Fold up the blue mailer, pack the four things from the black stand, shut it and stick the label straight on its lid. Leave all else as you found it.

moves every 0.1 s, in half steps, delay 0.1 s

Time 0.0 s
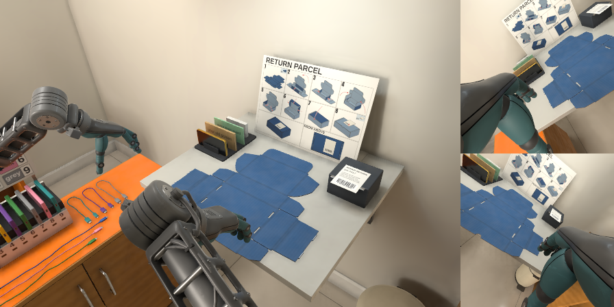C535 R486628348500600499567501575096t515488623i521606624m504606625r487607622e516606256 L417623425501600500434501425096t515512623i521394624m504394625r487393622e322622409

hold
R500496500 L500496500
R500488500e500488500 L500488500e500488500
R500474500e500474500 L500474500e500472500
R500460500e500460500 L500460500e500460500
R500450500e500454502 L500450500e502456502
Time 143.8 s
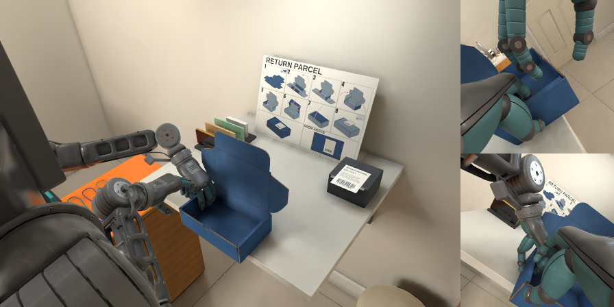C535 R453653410521594527560466573047t515516624i521578625m504578626r487579622e469644301 L467669425509599491429512569003t515461623i522443625m503443624r488443621e363622424

hold
R500506502 Lm502514492r500503499
R498502500500500500500
hold
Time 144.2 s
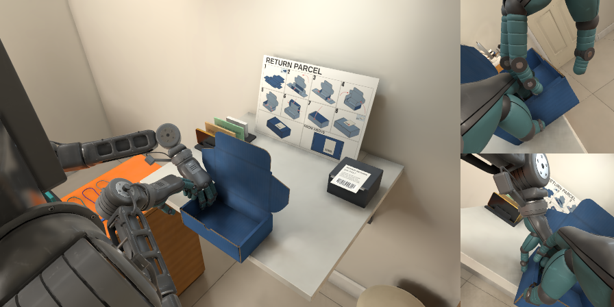C535 R454656412522594526561466572047t515516624i521578625m504578626r487579622e471643305 L467669425509599491429513569003t515461623i522443625m502444624r488443620e363622424

hold
R500516502 L500506500t505472487i498518492m504512493
R498530502500502500500 L500510500t505477490i498515493m504511494r500501500
R500538500 L500510500t504481492i498513494m503510495
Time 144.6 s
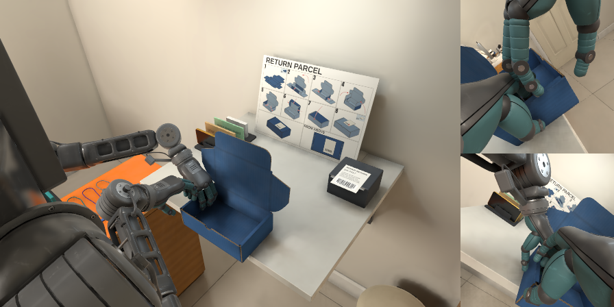C535 R454658413522594526561466572047t515516624i521578625m504578626r487579622e471643305 L467669426509599491429513569003t515461623i522443625m504444624r488444620e363622424

R502538498 Lt502483494i498512495m500508496
R505548493 Lt502485495i498511496m499507497
R505554493m500498502 Lt501487495i498510496
R505552493m500496503 Lt501488496
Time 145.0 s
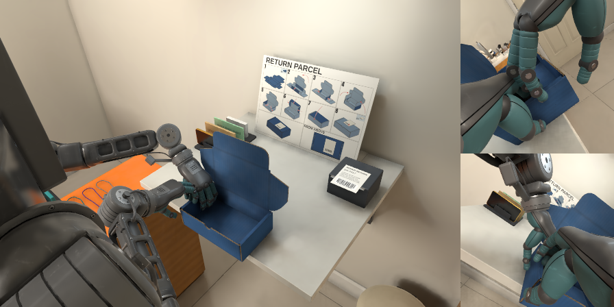C535 R454660413524593529561462570048t515516624i521578625m504580622r487579622e471643303 L467669426509599491429513569004t516462623i521442625m504443624r488443621e363622424

Li500509497m501508496
R506546491 Lt501489497
Rm500495506 Lt501490497i500508497
Rm500494506 Lm500507496
Rm501494507
R506540491t500496500i500503500m501497507r500503500 Lt500492497i500506498m500505497
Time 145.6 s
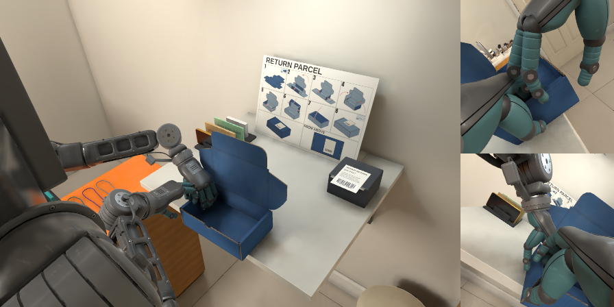C535 R454661414525592531560460569048t515516624i521578625m504580621r487579622e471644303 L467669426509599491429513569004t516462623i520442625m505443624r488443621e363622424

R506512491m500498508e505500503 Lt500497499i500502499m500502499r500501500
R506480491t500497500m500500508e504498509 Lt500501500i500499500m500499500r500499500
R510452490489498508500e503496514 Lt500503500i500497500m500497500r500496500
R518434486489496508500t500504500i500496500m500497500r500496500e506496509 Lt500505500i500495500m501495500r500494500
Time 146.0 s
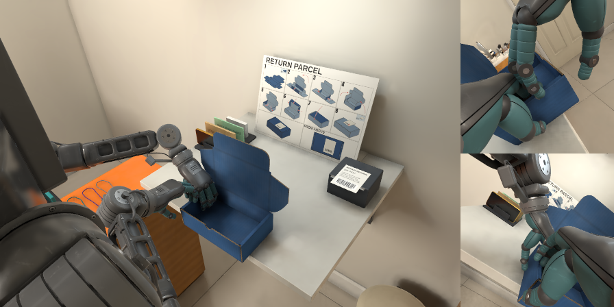C535 R455659412524593528561463570052t515513624i521581625m505579628r487581622e472644303 L467670426509599491429513569006t516463623i520442625m504443624r488443621e363623424

R544448463482490514500m500498497e524498485 Lt500510501i500491501m500490501r500490500
R572476439475484519500t500505500i500495500m500497496r500495500e545502459 Lm500492501r500492501
R589496425470480522500i500499500m500498497e557502446 Lm499495501
R586502428471480520500t500504500i500496500m499497499r500497500e557498450 L502496498t499503500m499498500r500497500
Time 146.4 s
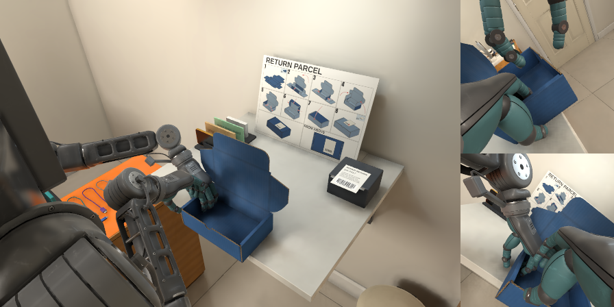C535 R463649405514597518558477578045t515516624i521577625m505576627r487577622e477644301 L467670426509599491429512569024t516472624i520433626m505434625r488434621e363622424

R559514450478486514500t500507499i500496499m500496499e555492461 L498470500
R531530471487492509500t500504500i500495500m500497500r500496500e551490472 L498442502m500499500
R512546489t500506499e534494477 L497426505t500501500
R506554497t501513497i500492499m500496499r500495500 L488424513e486472523
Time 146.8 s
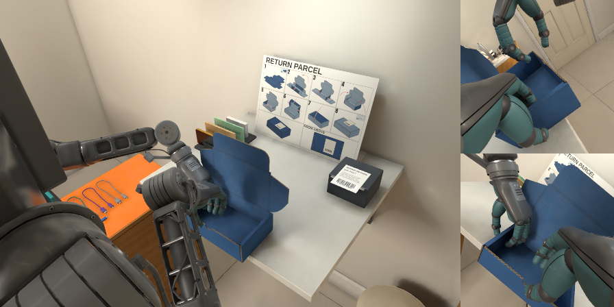C535 R475652394502600504551496586035t515522624i521572625m504572625r487574622e488643292 L467664425509599491429513569028t515475624i520432626m504432625r488431621e362621425

R500558500t500503500i500498500m500499500r500497500 L463438532
R496552501t501510498i500493499m500496499r500494500 L437452553500498500500
R496534501t499498502i500498501m500496501r500495500 L425464564500494500500
Ri500497500r500495500 L429468563500486500500t500499500
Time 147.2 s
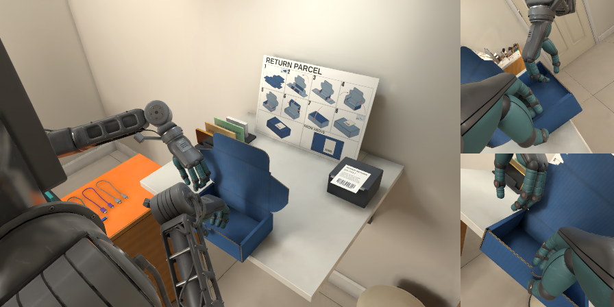C535 R476663393502600503551496586024t515530623i521567625m504570625r487569622e489642288 L460651431509599491428513569028t515475624i520432626m504432625r487431621e356615429

Rt499498502i500497501m500496501r500495500 L450478555500464500500
Rt500503501i500496500m500495500r500495500 L472486544500442502500i501501499r500501500
Rt500504500i500495500m500494500r500495500 L485492536498428502500t500495499i500504499m500501500
R502500500t500505500i500494500m500494500r500495500 L492494532500422502500t500499500i500501500m500499500r500502500
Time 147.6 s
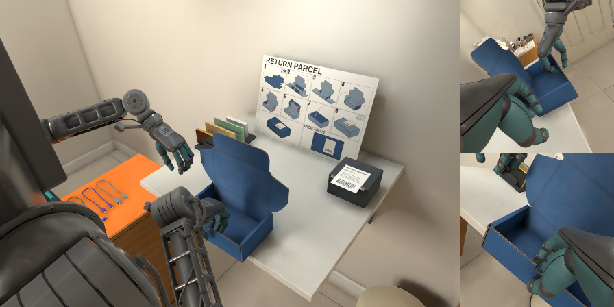C535 R475664393502600503551496586018t515530625i521563626m504564626r487562622e489642287 L450646443511599494414512550028t515474624i521432626m504432625r488431621e343608428

Rt500506500i500495500m500494500r500495500 L494494532500420502500t500496500i500503500m500501500
Ri500495500m500494500r500495500 L494494532500420500500t500500501i500500501m500502500
Rt500505500i500494500m500494500r500495500 L494494532500420500500t500496499i500503499
R500500502t500506500i500494500m500494500r500495500 L494494532502422502500t500501500i501500500m500502500r500501501
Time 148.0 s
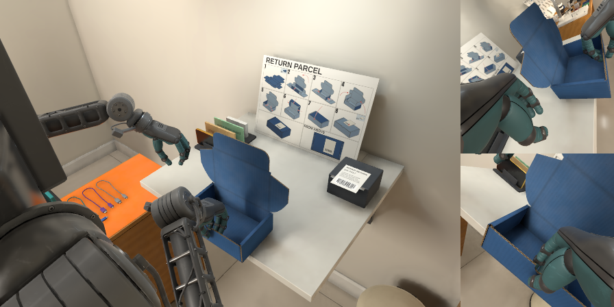C535 R475664393502600503551496586005t515536625i521556626m504556626r487556622e489642287 L448645450511599500401511497022t515471624i521435625m504432625r488433621e333603426

R511500516t500506500i500496500 L496494531502422502500t500501500i501500500
R521500533t501513495i499492497m500497498r500495500 L498494531500424500500i500499500m500499500r500502500
R527502542500502500500t503526488i498486493m500495496 L497494527500436500500t500496500i499502500m500501500
R527502544t505535480i498480489m500491494 L498496521500452502500t500501500i499500500m500499500
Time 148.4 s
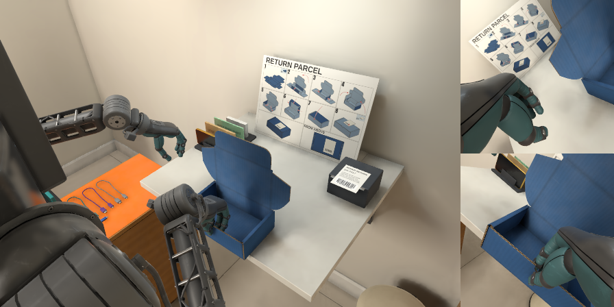C535 R477664396502600503551496586000t515538626i521553626m504552626r487551622e490642290 L447643456509599506416511446022t515471624i522435625m504434625r488434622e333608423

R527500542t504533482r501494497 L498500511500472502500t500497499i500502500m500501500
R527498542500502500500t504533483i499478490m501490495r501493497e526488540 Lt500502500i500499500m500501500
R525500542i498477489e539482541
R527500544r501495498e532482539
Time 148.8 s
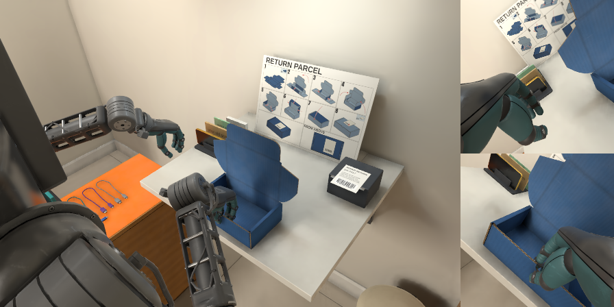C535 R483664405502600503552497585000t516541624i521554626m503551625r487548622e492641297 L446643459508599507431511429019t515469624i521437625m504434625r488435621e337613421

R527500544
R525500542500502500500 L498500500
R524500540
R524500538
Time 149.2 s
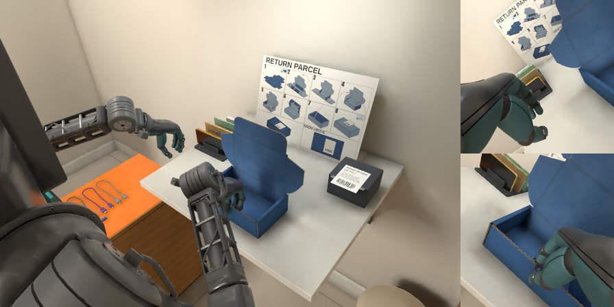C535 R488665414502600503553497585000t516540624i522553626m503550625r487547622e496638305 L446643459507599507430511429021t515471624i521435625m504435625r488435621e337613421

R517500523
hold
hold
hold
